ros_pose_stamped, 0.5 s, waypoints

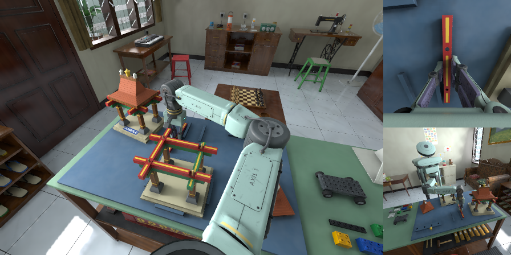R 785 35 31, 0 0 -100, 41 91 0, 15. Base. Camera 240 -5 566, 75 -4 -66, -6 -100 0
pose: {position: {x: 0.7845, y: 0.0354, z: 0.0311}, orientation: {x: 0.210, y: 0.978, z: 0.001, w: 0.001}}
gripper: {position: 0.0151}
base: {forward: 0.0000, left: 0.0000, turn_left: 0.000}

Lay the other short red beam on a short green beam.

pose: {position: {x: 0.7152, y: -0.0458, z: 0.2027}, orientation: {x: 0.192, y: 0.981, z: 0.001, w: -0.002}}
gripper: {position: 0.0003}
base: {forward: 0.0000, left: 0.0001, turn_left: 0.000}
